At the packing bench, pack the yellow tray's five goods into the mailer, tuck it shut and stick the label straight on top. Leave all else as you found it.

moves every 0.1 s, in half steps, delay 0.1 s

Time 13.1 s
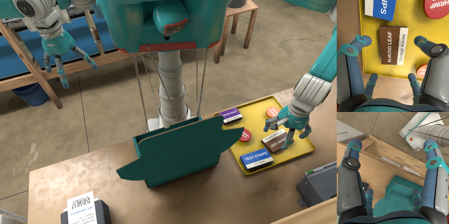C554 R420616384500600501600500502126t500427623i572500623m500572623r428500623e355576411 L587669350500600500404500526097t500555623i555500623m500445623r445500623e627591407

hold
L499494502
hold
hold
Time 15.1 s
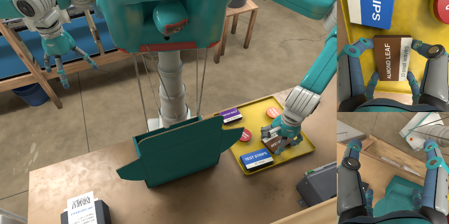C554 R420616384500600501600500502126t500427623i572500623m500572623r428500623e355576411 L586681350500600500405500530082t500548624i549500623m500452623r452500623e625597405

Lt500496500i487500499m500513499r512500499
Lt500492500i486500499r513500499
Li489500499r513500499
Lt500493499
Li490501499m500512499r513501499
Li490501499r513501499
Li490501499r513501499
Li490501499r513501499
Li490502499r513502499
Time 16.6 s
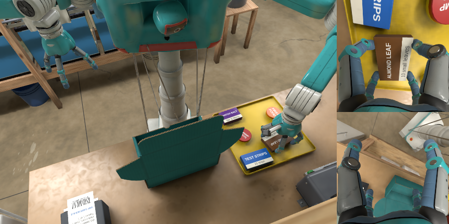C554 R420616384500600501600500502126t500427623i572500623m500572623r428500623e355576411 L585675350500600500405500532081t500548623i546500623m500454623r453500623e625595405

L436432517500538500500i490503499m499512499r513503499
L413442521500554500500i490503499m499512499r513503499
L396456524502566501500i490503499m499512499r513503499
L390462523502572501500i490503499m499511499r513503499
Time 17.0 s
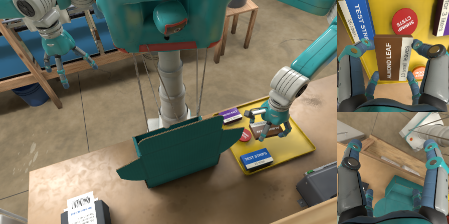C554 R420616384500600501600500502126t500427623i572500623m500572623r428500623e355576411 L570664353500600499420500560081t500548623i546500623m500454623r453500623e624591402

L387466519500572500500i490503499m499511499r513503499
L387472506500572500500i490503499m499511499r513503499e431494436
L387478488500574500500t500493500i490503499m499511499r513503499e419496434
L389484471500574500500i490504499m499511499r513504499
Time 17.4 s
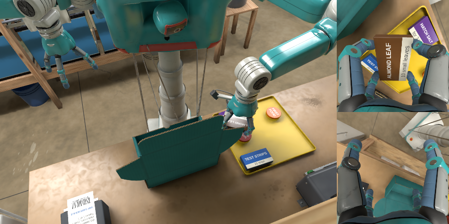C554 R420616384500600501600500502126t500427623i572500623m500572623r428500623e355576411 L542657355500600500470500595081t500548623i546500623m500454623r453500623e607590387

L391490458499572502500i490504499m499511499r513504499
L395496451500572500500i490504499m499511499r513504499
L397498450500570500500i490504499m498511499r513504499
L410514457499560502500i490504499m498510499r513504499
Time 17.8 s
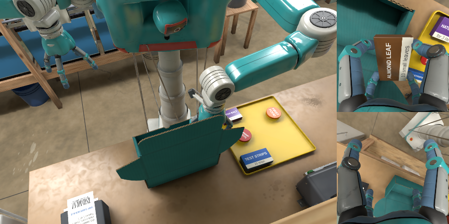C554 R420617384500600501600500502126t500427623i572500623m500572623r428500623e355576411 L519656345500600501523499597081t500548623i546500623m500453623r453500623e585592376

L432534466499546502500i490504499m498510499r513504499
L464558482497526501500i490504499m498510499r513504499
L488574496i490504499m498510499r513504498
L499576502i490504499m498510499r514504498
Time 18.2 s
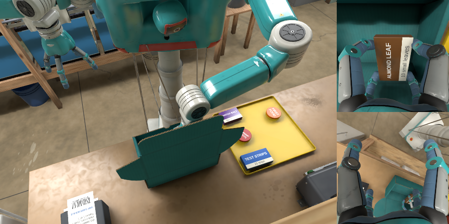C554 R420617384500600501600500502126t500427623i572500623m500572623r428500623e355576411 L509666341500600500544500590081t500548623i546500623m500453623r453500623e574596374

L502568501500500500500t500492499i490504499m498510499r514504498
L502550501i490504499m498510499r513504499
L501530503i490504499m498510499r513504499
L501512503i490504499m498510499r513504499
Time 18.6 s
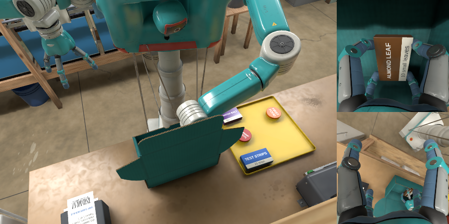C554 R420617384500600501600500502126t500427623i572500623m500572623r428500623e355576411 L509680341500600500544500590081t500548623i546500623m500453623r453500623e571605375

Li490505499m498510499r513505499
Li490505499m498510499r513505499
Lt500492500i490505499m498510499r513505499
Li490505499m498509500r513505499
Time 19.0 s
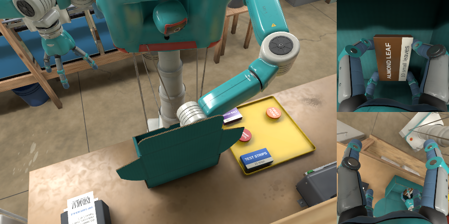C554 R420617384500600501600500502126t500427623i572500623m500572623r428500623e355576411 L509681341500600500544500590081t500548623i546500623m500453623r453500623e571606376

Li490505499m498509500r514505499
Li490505499m498509499r514505498
Li490505499m498510499r513505498
Li490505499m498510499r513505498
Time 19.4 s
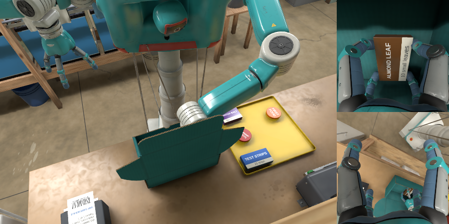C554 R420617384500600501600500502126t500427623i572500623m500572623r428500623e355576411 L509681341500600500544500590081t500547623i546500623m500453623r454500623e571606376

Li490505499m498509499r513505498
Li490505499m498509500r513505499
Li490505499m498509500r513505499
Lt500496500i495503500m499505500r507503500
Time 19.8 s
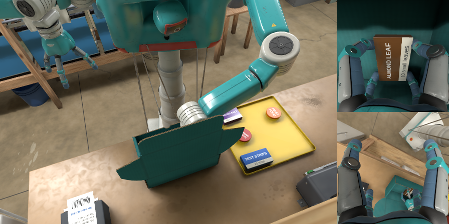C554 R420617384500600501600500502126t500427623i572500623m500572623r428500623e355576411 L510681341500600500544500590081t500547623i546500623m500453623r454500623e571606376

Lt500501500i500500501m500501500r501500500
Lt500502500i502500500m500499500r499500500
Lt500503500i503500500m500497500r497500500
Lt500503500i504500500m500496500r497500500
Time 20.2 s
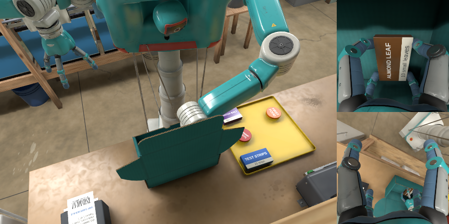C554 R420617384500600501600500502126t500427623i572500623m500572623r428500623e355576411 L510681341500600500544500590084t500549623i548500624m500452623r452500623e571606376

Lt500504500i505500500m500495500r495500500
hold
hold
Lm500499500r499500500
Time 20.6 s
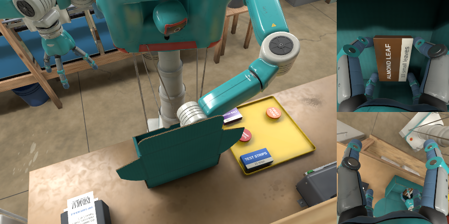C554 R420617384500600501600500502126t500427623i572500623m500572623r428500623e355576411 L510681341500600500544500590093t500553623i553500624m500447623r447500623e571606376

hold
L501482503
L501454503
L500422500
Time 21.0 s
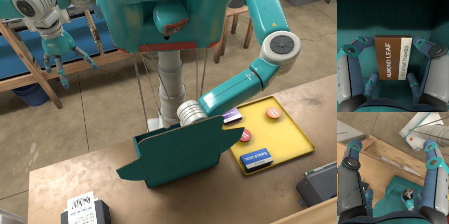C554 R420617384500600501600500502126t500427623i572500623m500572623r428500623e355576411 L510678341500600500544500590093t500554623i553500624m500447623r447500623e571605375

L502398501
L524404514t500495500i496500500m500504500r505500500
L564434537500498500500
L599466552500494500500m500504500
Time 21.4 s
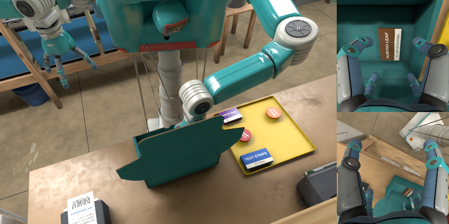C554 R420617384500600501600500502126t500427623i572500623m500572623r428500623e355576411 L513660343500600500544500590090t500552623i552500624m500448623r449500623e577594374

L617488561500494500500t500499500r503500500
L620500560500494500500t500496500i492500500m500508500r508500500
L621504554503494499500t500502500i499500500m500501500r502500500
L614512522503492499500t500497500i493500500m500507500r507500500
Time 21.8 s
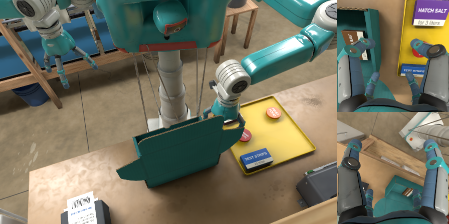C554 R420617384500600501600500502126t500427623i572500623m500572623r428500623e355576411 L542658356500600499539500592080t500548623i546500624m500454623r455500623e607589387

L601526473500492500500t500501500i502500500m500498500r496500500
L583536430500494500500
L561538405501494498500r495500500
L541534411
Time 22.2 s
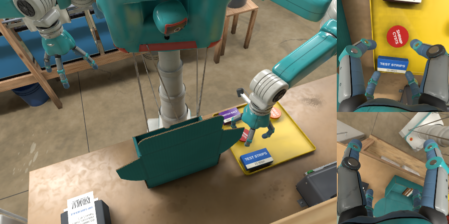C554 R420616384500600501600500502126t500427623i572500623m500572623r428500623e355576411 L560665343500600500534500594082t500548623i547500624m500453623r453500623e613592391

L528524431498496499500
L519512458
L508502484
hold
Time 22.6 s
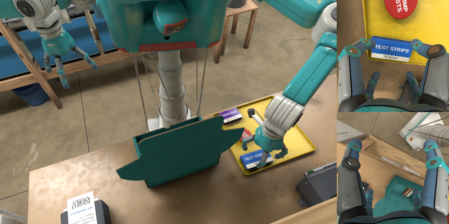C554 R420616384500600501600500502126t500427623i572500623m500572623r428500623e355576411 L565669333500600500532500595082t500548623i547500624m500452623r452500623e609595389

hold
hold
L499518502500502500500
L496538503
